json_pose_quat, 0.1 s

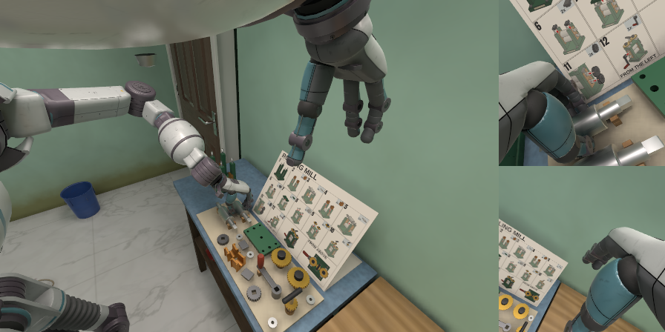R 580 -381 564, 0 0 -100, 100 0 0, 119, tips 21 -14 152, 30 130 154, 6 130 155. L 655 41 40, 0 0 -100, -100 3 0, 35, tips 21 -30 153, 33 -86 154, 9 -86 154. Camera 311 -566 721, 46 70 -56, 83 -55 -1
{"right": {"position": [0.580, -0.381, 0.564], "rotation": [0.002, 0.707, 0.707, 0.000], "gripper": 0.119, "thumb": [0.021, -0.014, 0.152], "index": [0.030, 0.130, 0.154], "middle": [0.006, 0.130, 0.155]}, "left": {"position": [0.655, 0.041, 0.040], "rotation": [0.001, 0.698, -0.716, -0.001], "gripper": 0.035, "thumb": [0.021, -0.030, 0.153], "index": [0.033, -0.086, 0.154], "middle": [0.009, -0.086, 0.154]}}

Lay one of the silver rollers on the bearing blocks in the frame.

{"right": {"position": [0.579, -0.381, 0.564]}, "left": {"position": [0.655, 0.040, 0.052], "rotation": [0.000, 0.698, -0.716, -0.001], "gripper": 0.020, "thumb": [0.024, -0.057, 0.145], "index": [0.032, -0.071, 0.150], "middle": [0.008, -0.073, 0.150]}}
